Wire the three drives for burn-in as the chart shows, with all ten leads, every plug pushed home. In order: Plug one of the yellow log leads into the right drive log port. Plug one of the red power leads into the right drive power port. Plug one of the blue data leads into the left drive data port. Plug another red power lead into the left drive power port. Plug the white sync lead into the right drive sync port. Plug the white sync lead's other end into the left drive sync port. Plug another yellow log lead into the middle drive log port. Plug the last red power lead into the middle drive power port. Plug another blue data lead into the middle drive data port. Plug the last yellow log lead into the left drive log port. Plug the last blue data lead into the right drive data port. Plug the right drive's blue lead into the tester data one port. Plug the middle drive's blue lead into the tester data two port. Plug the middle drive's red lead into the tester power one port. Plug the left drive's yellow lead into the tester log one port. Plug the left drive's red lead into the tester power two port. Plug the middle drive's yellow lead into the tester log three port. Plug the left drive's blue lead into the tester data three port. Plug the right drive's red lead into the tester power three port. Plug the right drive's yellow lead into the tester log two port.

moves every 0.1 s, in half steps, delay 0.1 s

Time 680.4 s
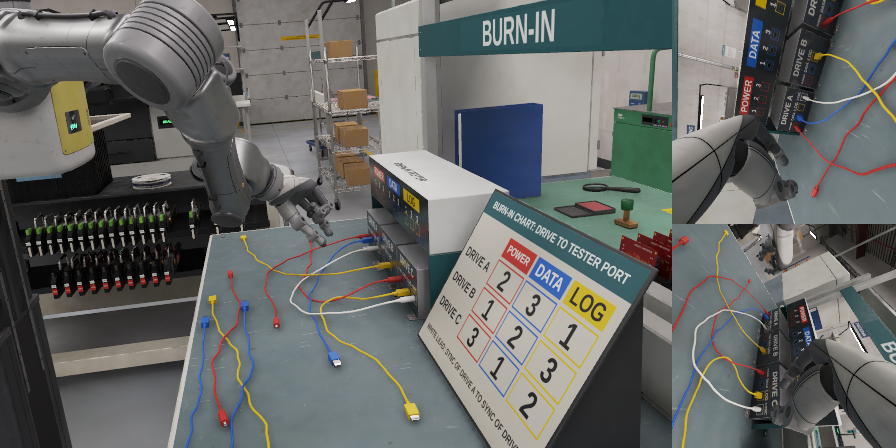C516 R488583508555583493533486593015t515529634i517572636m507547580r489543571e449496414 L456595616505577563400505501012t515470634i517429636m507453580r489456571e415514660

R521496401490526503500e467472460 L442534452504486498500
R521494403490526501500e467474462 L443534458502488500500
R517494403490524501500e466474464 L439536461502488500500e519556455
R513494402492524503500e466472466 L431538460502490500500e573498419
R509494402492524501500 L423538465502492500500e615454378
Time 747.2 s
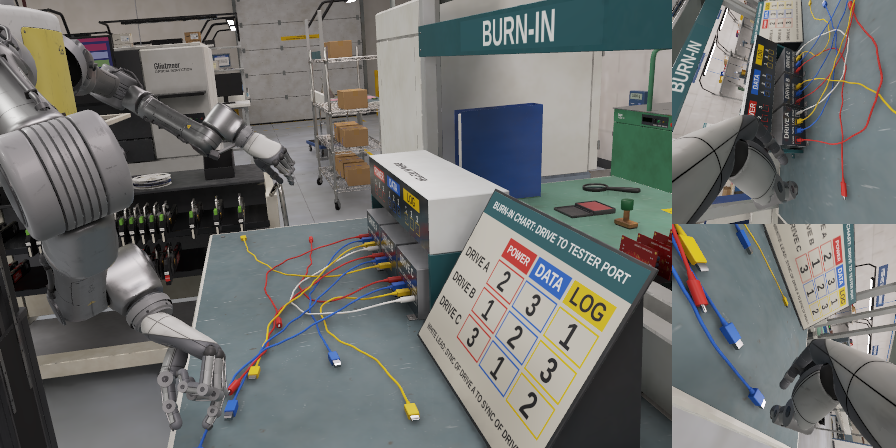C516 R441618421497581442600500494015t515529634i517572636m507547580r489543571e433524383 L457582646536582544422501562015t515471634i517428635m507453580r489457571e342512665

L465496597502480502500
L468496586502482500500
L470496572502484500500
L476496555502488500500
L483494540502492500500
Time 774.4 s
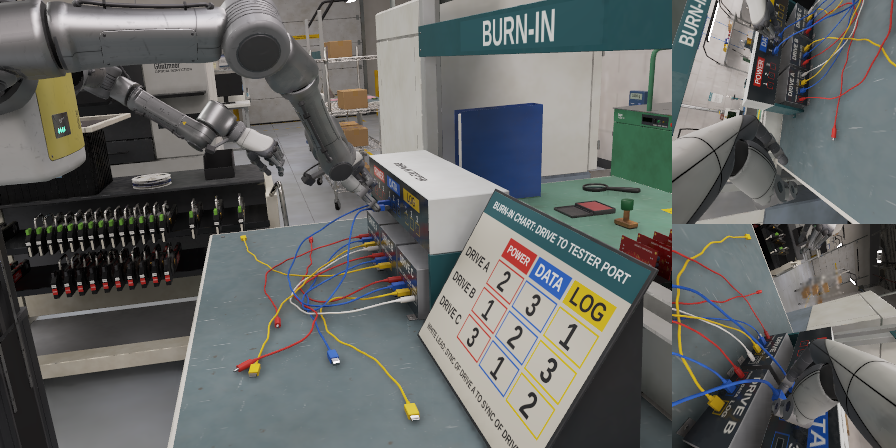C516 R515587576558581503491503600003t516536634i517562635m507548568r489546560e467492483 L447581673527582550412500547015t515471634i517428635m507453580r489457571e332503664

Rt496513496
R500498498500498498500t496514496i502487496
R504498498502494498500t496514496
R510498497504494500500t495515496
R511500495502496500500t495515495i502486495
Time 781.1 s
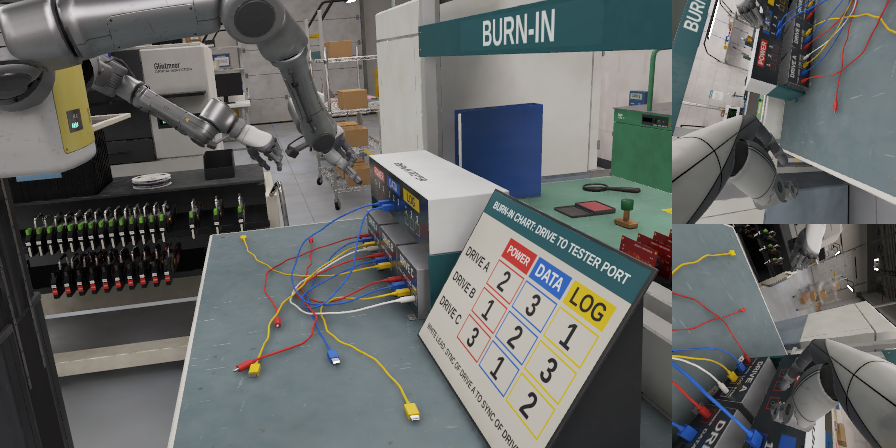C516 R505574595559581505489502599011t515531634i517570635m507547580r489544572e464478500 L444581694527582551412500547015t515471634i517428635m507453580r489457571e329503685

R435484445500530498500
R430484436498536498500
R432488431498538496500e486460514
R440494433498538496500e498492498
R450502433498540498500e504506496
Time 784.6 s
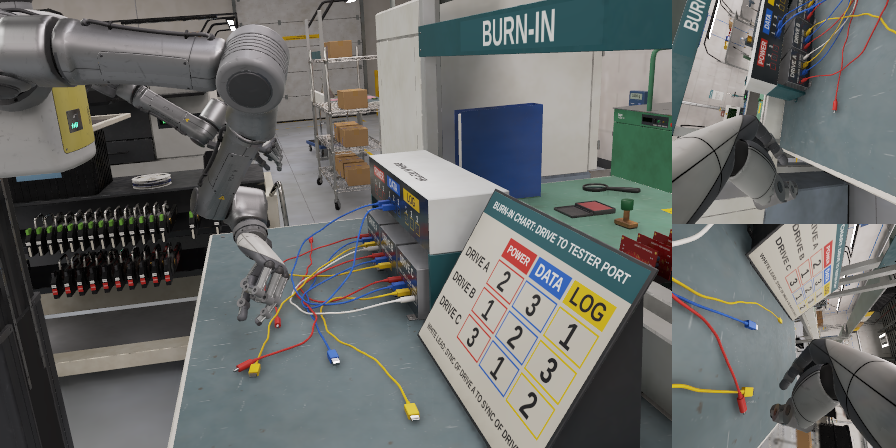C516 R454611484462575445577493437012t515530634i517571635m507547580r489544572e467506474 L444581694527582550412500547015t515471634i517428635m507453580r489457571e329503685

R492530483500520498500
R494522487500514498500
R497510492
hold
R498500496
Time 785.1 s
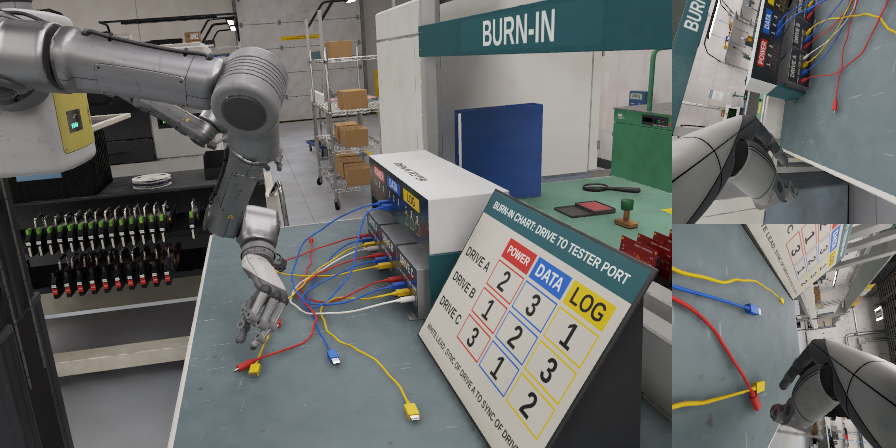C516 R452619481454575452566492425012t515530634i517571635m507547580r489544572e466513470 L444581694527582550412500547015t515471634i517428635m507453580r489457571e329503685

hold
R498502498500500502500t500502500i499499500
R498510500493504511500t501504499i500497499r500500499
R498520500484508520500t501509498i501492498m500500498r500500498
R498526500481510526500t500502500i500499500m500500501r500499500
R498530500481510528500t500504499i500496499m500500499r500500499
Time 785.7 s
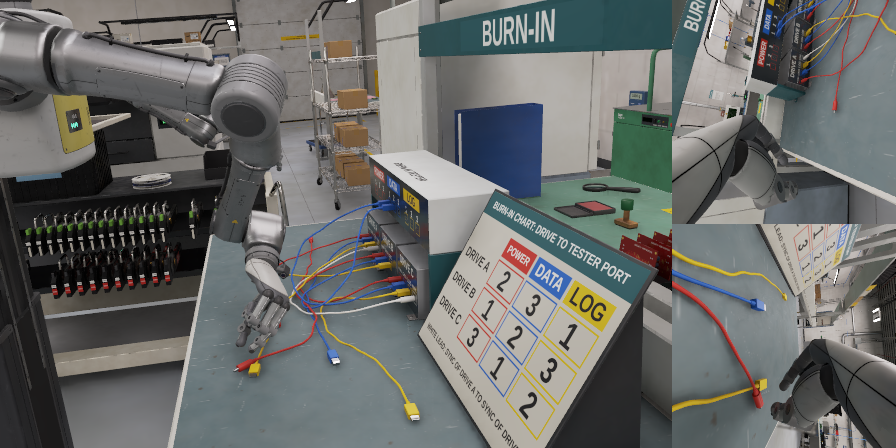C516 R452621481448568449564493424007t516534634i517568635m507547580r489544571e465516473 L444581694527582551412500547015t515471634i517428635m507453580r489457571e329503685

R496532498483508526500t499495501i499504501m500500501r500500501
R496534498486506520500i499502501
R496532498491504511500t499496501
R498526498
R498516498
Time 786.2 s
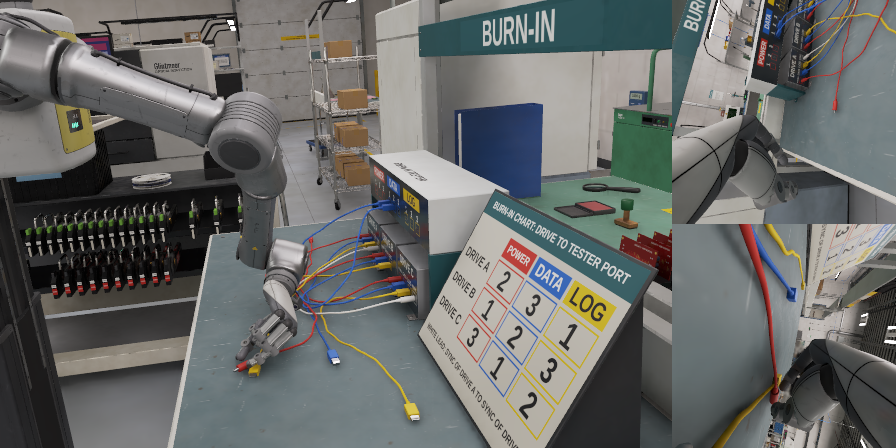C516 R451628481431548445560495420009t516532634i516569636m507547580r489544571e460530481 L444581694527582550412500547015t515471634i517428635m507453580r489457571e329503685

R498514496504498500500t501504500i501496500
R499514494t501506500i501493500
hold
Rt501505500i501492499
Rt501504500i502491499
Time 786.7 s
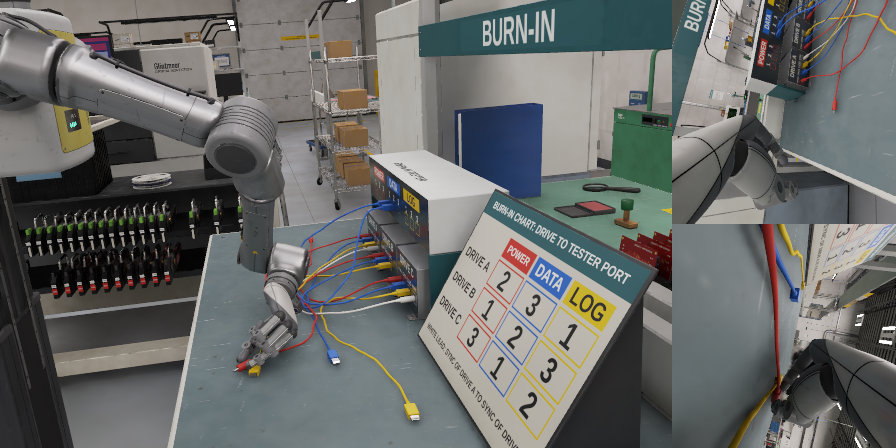C516 R451629481432547444560493420005t516537634i516568637m507547580r489544571e459531482 L444581694527582550412500547015t515471634i517428635m507453580r489457571e330503685

Rt501504500i502490499
Rt500499500
Ri502488498
Rt501505498i502489497
Rt501511497i503484495m500500498r500500498
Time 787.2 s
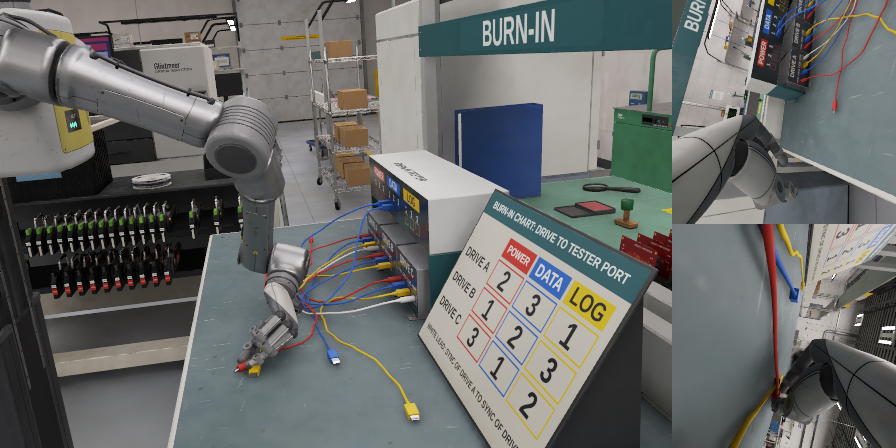C516 R451629481432547444560493420003t516538635i516566638m507547580r489544571e459531482 L444581694527582550412500547015t515471634i517428635m507453580r489457571e330503685

Rt502517494i504479492m500500496r500500497
Rt502518494i504476491r500500497
Rt502517494m500500497r500500497
Rt502516494m500500497r500500497
Rt502516494m500500497r500500497
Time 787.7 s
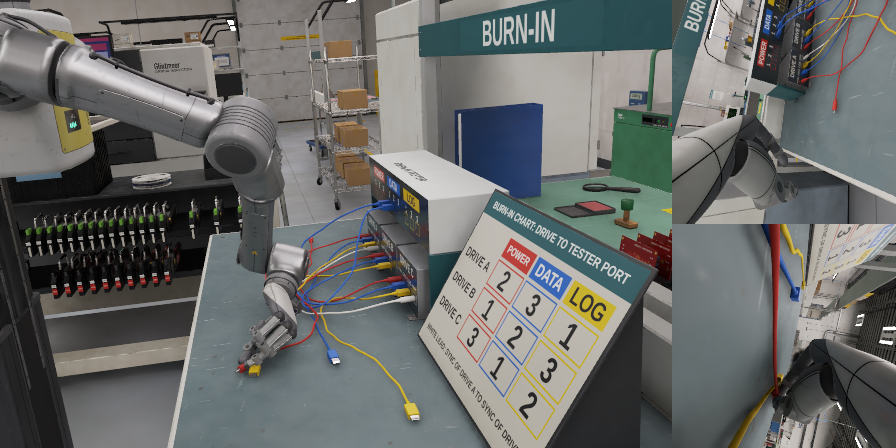C516 R451629481432547444560493420000t517542634i517562636m507547576r489544568e459531482 L444581694527582550412500547015t515471634i517428635m507453580r489457571e330503685

Rt501508498i502490497m500500499r500500499
Rt500499500i500499500m500500502r500500502
Ri500501500
Rt500499500
Rt500499500i500501500
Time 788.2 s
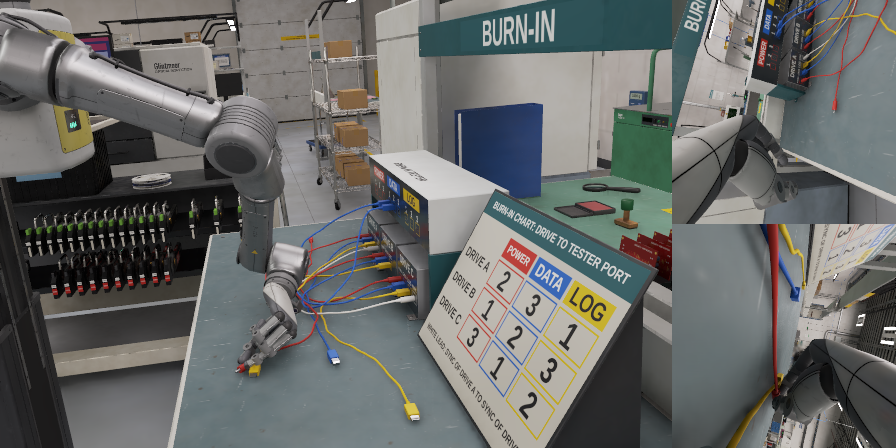C516 R451629481432547444560494420000t517540634i517563636m507547576r489544567e460531482 L444581694527582550412500547015t515471634i517428635m507453580r489457571e330503685

Rt500499500i500501500
Rt499495500i499505500
Rt498490500i499510499m500500502r500500502
Ri499510498r500500503
Rt499495500i499510499m500500502
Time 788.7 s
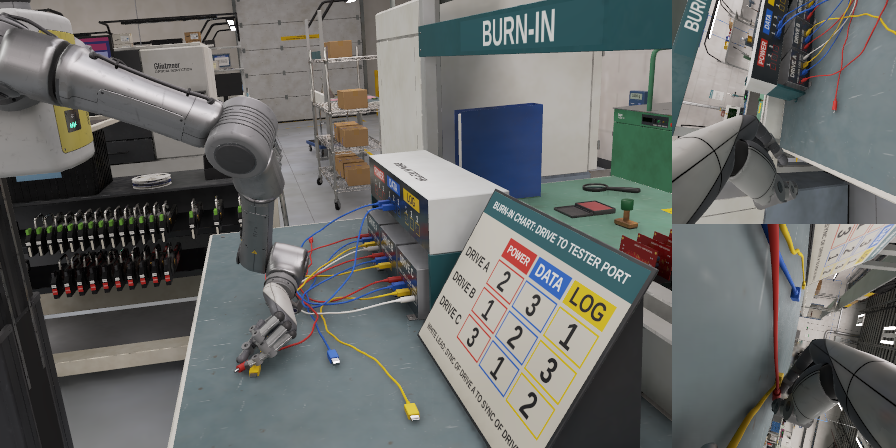C516 R450629481432547445560494420005t516536634i517565635m507547577r489544568e459531482 L444581694527582550412500547015t515471634i517428635m507453580r489457571e330503685

Ri499510500m500500502
Rr500500501
R504502496506500497500i499509502
R501486494507500495500
R501472494511498489500i499507502e518454482
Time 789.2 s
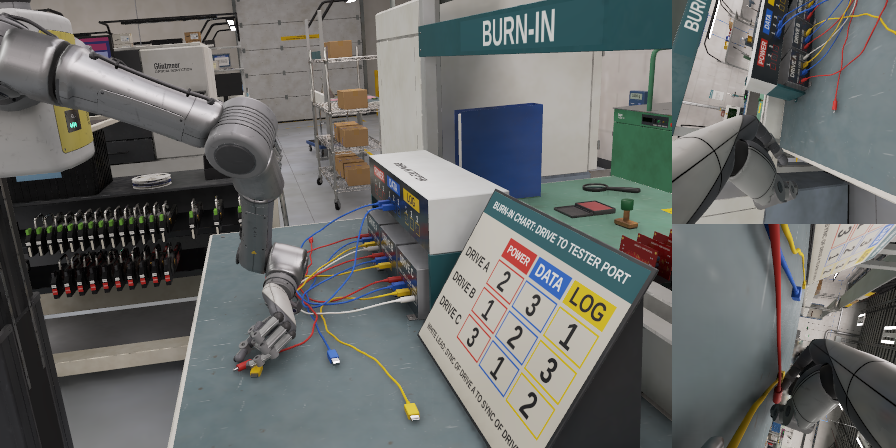C516 R450629481432548445560494420013t515530634i516571634m507548580r489544571e460531481 L444581694527582550412500547015t515471634i517428635m507453580r489457571e330503685

R497466494516498480500i500500501
R494464497517500474500i500495500
R492466497517502474500i501493500
R496470496515502476500
R498476496514502480500i500497500
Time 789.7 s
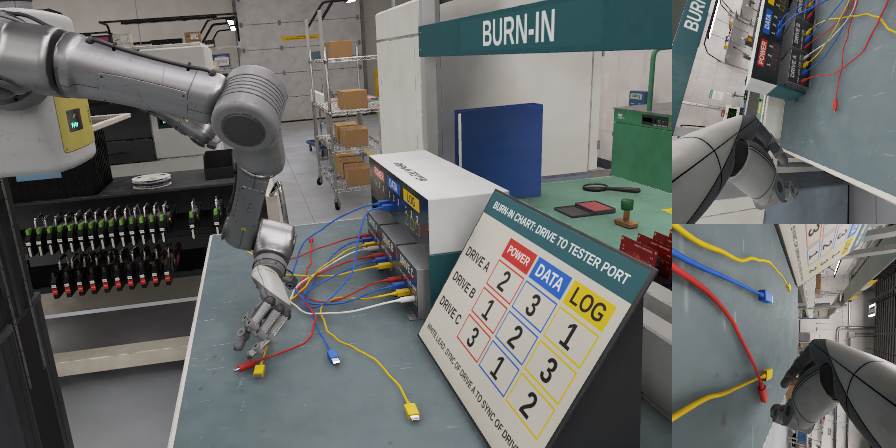C516 R451622481443566452559493420014t515530634i516573636m507547580r489544571e464518473 L444581694527582550412500547015t515471634i517428635m507453580r489457571e329503685

R498484496510500485500
hold
R498498498
hold
hold
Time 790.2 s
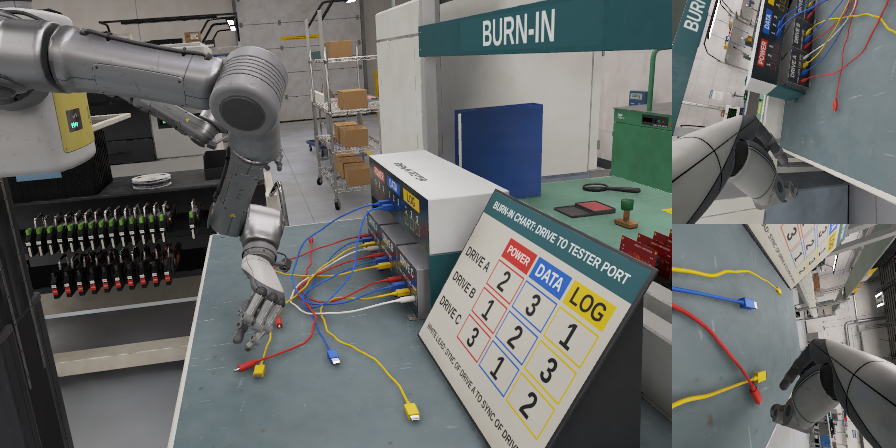C516 R451619481451576457559492419012t515530634i516571636m507547580r489544571e465513469 L444581694527582550412500547015t515471634i517428635m507453580r489457571e329503685

hold
hold
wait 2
R500512498511504493500t500502500i500498500
R500524496522506485500t500503500i501495499
R497532494524506483500t500500501i500499500
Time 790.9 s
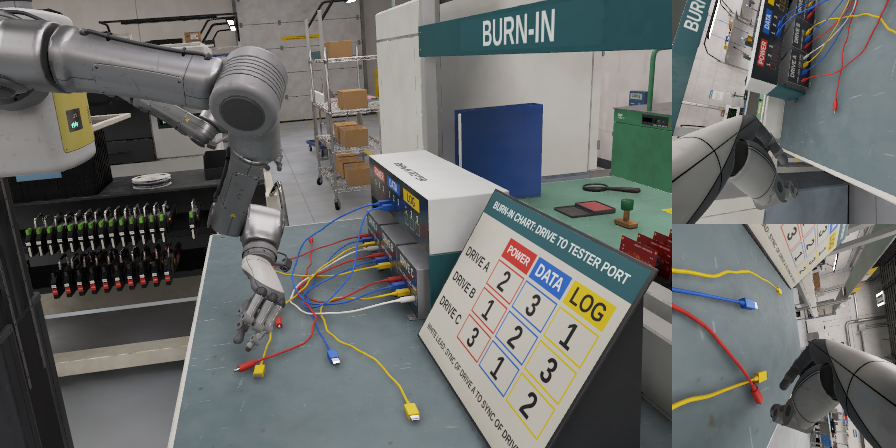C516 R451620481451577459558493419012t515531634i516570636m507547580r489544571e465513468 L444581694527582550412500547015t515471634i517428635m507453580r489457571e329503685

R498536496521504488500t500500501e489524459
R498534496513502492500e488532467
R500528498t500499500i500502500e490530483
R502516496t500498499i500503500e493520491
R501506494t500500499i500501500
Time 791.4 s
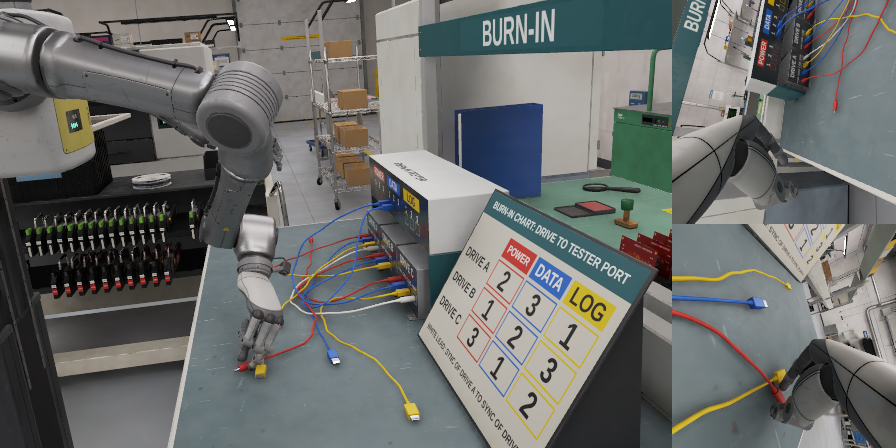C516 R451629481458586473555500416011t515532635i516569635m507548580r489544571e463518459 L444581694527582550412500547015t515471634i517428635m507453580r489457571e329503685

R503504490t500497499i500505500
R505504487t500498500
R506504485t499494500i499511501
R505502487t499492500i500515501
R503502490t499492500i500516501
